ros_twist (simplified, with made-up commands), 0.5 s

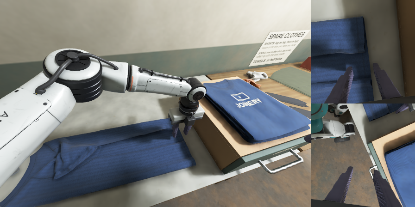R 232 -329 1087, 0 0 -100, 95 -31 0, 49. L 425 -119 838, 0 0 -100, 23 -97 0, 48. Base. Head 0 43. Camera 153 0 1290, 73 0 -68, 0 -100 0

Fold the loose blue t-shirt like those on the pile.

right_twist: {linear: {x: 0.000, y: 0.000, z: 0.000}, angular: {x: 0.00, y: 0.00, z: 0.00}}
right_gripper: {position: 0.049}
left_twist: {linear: {x: -0.003, y: 0.004, z: -0.037}, angular: {x: 0.00, y: 0.00, z: 0.02}}
left_gripper: {position: 0.048}
cmd_vel: {linear: {x: 0.000, y: 0.000}, angular: {z: 0.000}}
head: {pan: 0.00, tilt: 0.00}
